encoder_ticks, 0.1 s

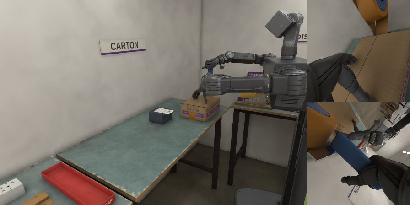R joints 75 99 -66 120 135 -25 -138, 501 -345 334, 99 2 -10, -4 97 -25, 3, tips 39 15 104, 16 29 67, 5 32 68, -7 24 65, -16 25 64. L joints 85 -1 -94 84 58 -56 48, 489 -195 110, 2 -2 -100, -68 73 -3, 81, tips 13 19 99, 18 -97 100, 3 -98 101, -10 -98 97, -24 -95 80. Torso joints 677. Base. Camera 329 1163 531, 34 -89 -30, -94 -34 -4
2900,3176,1293,3417,3584,1761,478,3,39,15,104,16,29,67,5,32,68,-7,24,65,-16,25,64,3018,2039,976,3007,2705,1405,2590,81,13,19,99,18,-97,100,3,-98,101,-10,-98,97,-24,-95,80,677,0,0,2048

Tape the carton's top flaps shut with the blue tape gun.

2902,3161,1349,3410,3532,1733,571,0,35,25,105,16,28,60,5,30,58,-8,22,57,-14,24,57,3010,2039,971,3006,2696,1408,2601,81,21,17,100,17,-97,100,2,-94,102,-11,-98,98,-24,-95,80,677,0,0,2048
